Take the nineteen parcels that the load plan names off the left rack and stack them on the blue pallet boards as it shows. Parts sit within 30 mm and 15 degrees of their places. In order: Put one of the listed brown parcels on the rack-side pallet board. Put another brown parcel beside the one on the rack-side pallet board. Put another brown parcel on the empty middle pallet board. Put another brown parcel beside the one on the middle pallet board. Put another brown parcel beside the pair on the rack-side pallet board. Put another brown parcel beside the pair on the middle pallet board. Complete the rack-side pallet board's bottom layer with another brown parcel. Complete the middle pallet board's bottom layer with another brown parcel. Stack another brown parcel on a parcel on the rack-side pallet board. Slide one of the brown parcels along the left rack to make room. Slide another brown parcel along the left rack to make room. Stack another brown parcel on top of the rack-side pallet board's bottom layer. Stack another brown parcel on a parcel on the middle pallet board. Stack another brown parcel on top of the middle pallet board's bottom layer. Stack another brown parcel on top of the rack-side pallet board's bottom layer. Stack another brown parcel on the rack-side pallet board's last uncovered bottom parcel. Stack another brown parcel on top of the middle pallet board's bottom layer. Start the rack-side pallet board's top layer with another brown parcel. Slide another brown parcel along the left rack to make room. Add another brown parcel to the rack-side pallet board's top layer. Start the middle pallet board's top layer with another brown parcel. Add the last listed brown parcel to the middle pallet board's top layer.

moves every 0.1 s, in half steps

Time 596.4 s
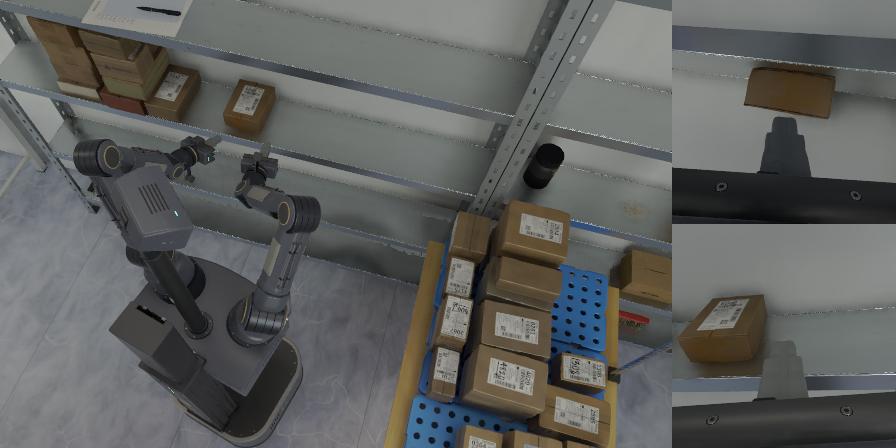C561 R450858520514521597599504485000e485798418 L406873536551536578415509552000e353788453

B487497546
B489498538
B492499529
B495500520
B497500510
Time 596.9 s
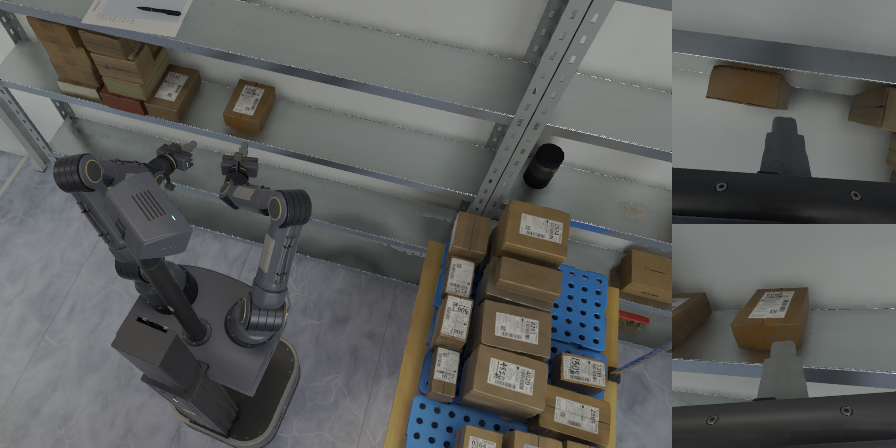C561 R433858520503521598600504496000e479798423 L388873531542536583410509542000e344788441

hold
hold
hold
hold
R508512517497500501500 L509502518
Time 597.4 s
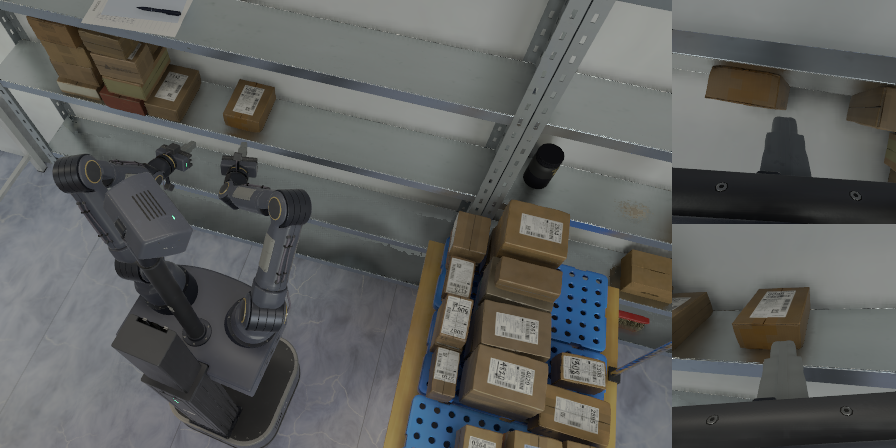C561 R434858520503521598600504496000e479798423 L388873531542536583410509542000e344788440

R516530540494502501500 L519508542
R527552570491502503500 L531518572503502499500
R533564586491502503500 L538522589504502501500
R538570596489502505500 L540524600504502501500
R535566590489502505500 L539520595504502501500
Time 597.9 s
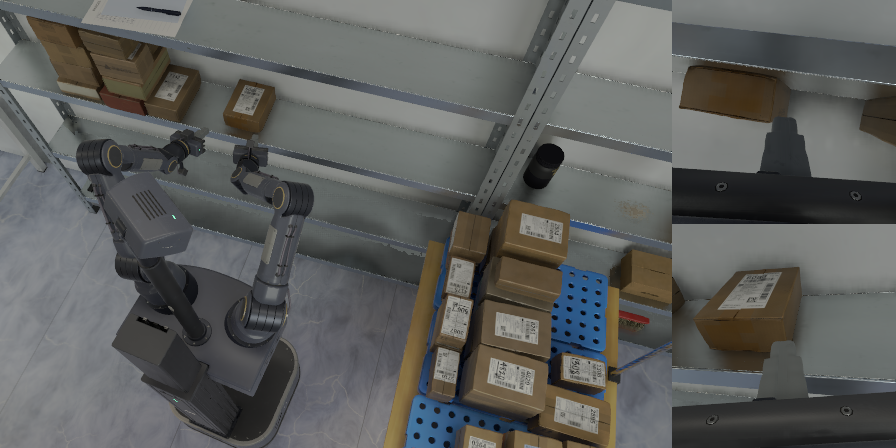C561 R440871538504528596600506494000e480808435 L396878549543535583410508543000e351794457

R530554574491502503500 L532516578503502499500
R522540554492502502500 L525510556
R509518526 L512504528
R503504507500500500500 L504500508502500501500
hold
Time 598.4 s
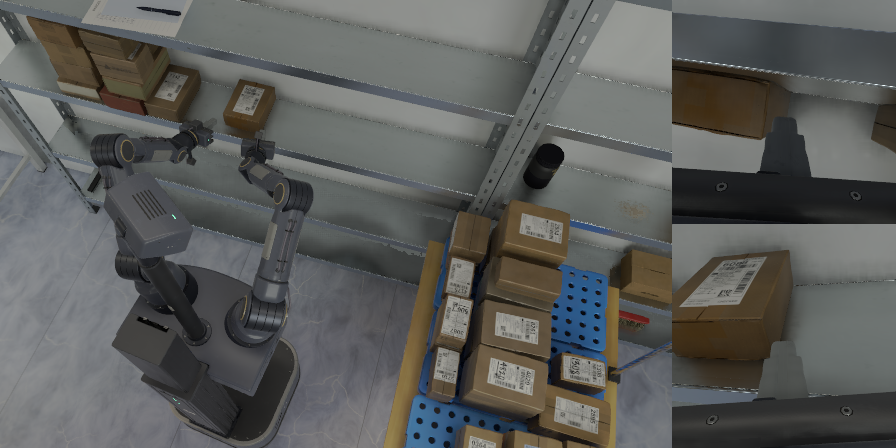C561 R444880550505533594599507492000e479816442 L401881563544534583411507544000e356801467

R502498497 L501496496
R503500499 L503498499
R505500513 L507498515
R510498531 L512498532
R516498547 L513498548
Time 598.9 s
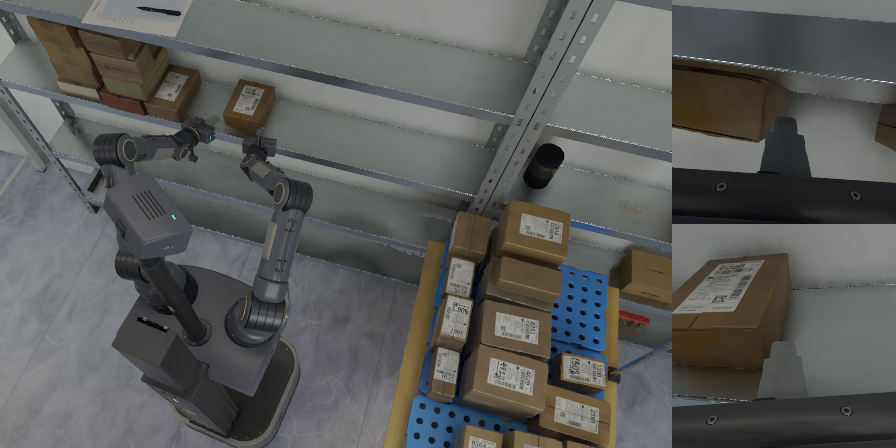C561 R446881554505533594599507492000e479818444 L402881566544534583411507544000e357802469

R518496556e483524522 L515496556
R517498560e477528523 L518498558
R515496556 L519498557
R508498544 L518498541
R497496529 L519496522
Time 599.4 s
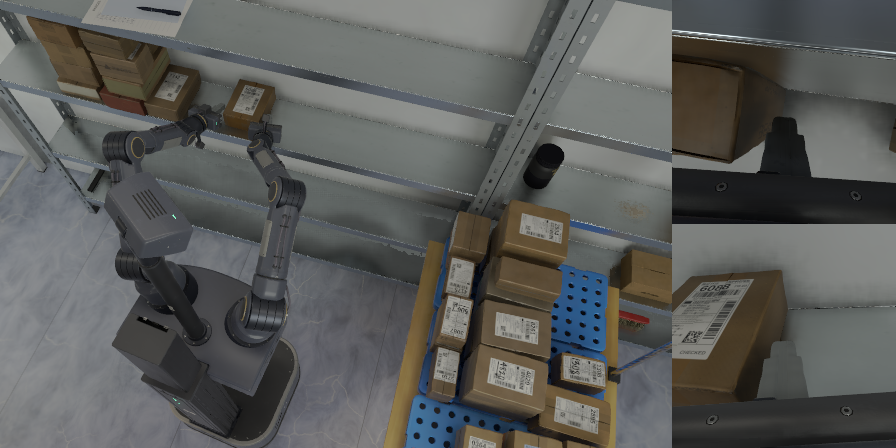C561 R449881568505533594599507492000e474824449 L406881580544534583411507544000e359809476

R487496513 L522496503
R482496505 L522496496
R483498503 L520496492
R484500501 L517498492
R482500498 L518498491
